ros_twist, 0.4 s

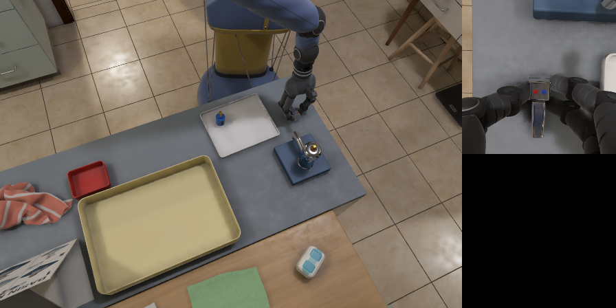R 586 140 830, 23 6 -97, 35 -94 3, 17, tips 0 -21 176, 15 21 178, -15 17 178. Camera 1245 -154 1872, -42 4 -90, 2 100 4

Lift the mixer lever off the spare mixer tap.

twist: {linear: {x: -0.002, y: 0.001, z: -0.003}, angular: {x: 0.00, y: 0.00, z: 0.00}}
gripper: {position: 0.002}
thumb: {thumb_x: 0.000, thumb_y: -0.039, thumb_z: 0.024}
index: {index_x: 0.000, index_y: 0.032, index_z: 0.017}
middle: {middle_x: 0.000, middle_y: 0.027, middle_z: 0.013}
